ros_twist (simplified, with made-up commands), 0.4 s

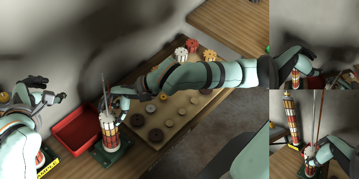R 452 61 167, -3 64 -76, 100 5 -1, 28, tips 13 12 105, 13 68 106, 6 38 53. L 469 181 380, 8 -81 -57, -100 -9 -1, 40, tips 13 -13 104, 18 -65 105, 4 -66 105. Base. Camera 32 378 949, 44 -43 -79, -71 -70 -2

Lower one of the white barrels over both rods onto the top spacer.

right_twist: {linear: {x: -0.003, y: -0.133, z: -0.010}, angular: {x: 0.00, y: 0.00, z: -0.06}}
right_gripper: {position: 0.035}
right_thumb: {thumb_x: 0.001, thumb_y: -0.012, thumb_z: 0.000}
right_index: {index_x: 0.000, index_y: 0.010, index_z: 0.000}
right_middle: {middle_x: 0.000, middle_y: -0.003, middle_z: 0.013}
left_twist: {linear: {x: 0.000, y: 0.001, z: 0.000}, angular: {x: 0.00, y: 0.00, z: 0.00}}
left_gripper: {position: 0.040}
left_thumb: {thumb_x: 0.000, thumb_y: 0.000, thumb_z: 0.000}
left_index: {index_x: 0.000, index_y: 0.000, index_z: 0.000}
left_middle: {middle_x: 0.000, middle_y: 0.000, middle_z: 0.000}
cmd_vel: {linear: {x: 0.000, y: 0.000}, angular: {z: 0.000}}
